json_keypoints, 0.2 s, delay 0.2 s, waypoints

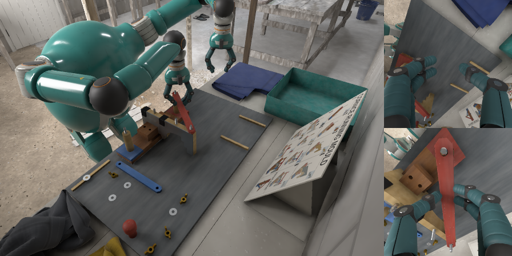R 379 99 140, 1 2 -100, 60 80 2, 18, tips 0 -19 145, 12 16 146, -12 17 146. L 428 305 205, 0 -1 -100, 87 49 -1, 38, tips 0 28 145, 12 -27 146, -12 -27 147. Base. Camera 871 -473 686, -45 59 -67, 81 59 -2
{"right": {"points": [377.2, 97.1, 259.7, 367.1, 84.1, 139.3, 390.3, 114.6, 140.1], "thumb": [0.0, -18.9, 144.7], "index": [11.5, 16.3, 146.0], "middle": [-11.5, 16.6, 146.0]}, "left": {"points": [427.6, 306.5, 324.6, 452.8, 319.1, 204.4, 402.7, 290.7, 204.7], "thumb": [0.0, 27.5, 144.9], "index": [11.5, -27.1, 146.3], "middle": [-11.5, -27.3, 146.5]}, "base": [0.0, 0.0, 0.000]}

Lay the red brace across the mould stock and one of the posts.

{"right": {"points": [377.3, 98.1, 257.7, 366.3, 83.0, 137.4, 391.2, 115.8, 138.0], "thumb": [0.0, -21.0, 144.9], "index": [11.5, 18.6, 146.0], "middle": [-11.5, 19.4, 146.0]}, "left": {"points": [427.7, 307.0, 324.0, 452.9, 319.5, 203.7, 402.3, 290.1, 204.3], "thumb": [0.0, 27.2, 144.9], "index": [11.5, -27.8, 146.2], "middle": [-11.5, -27.9, 146.4]}, "base": [0.0, -0.5, 0.000]}
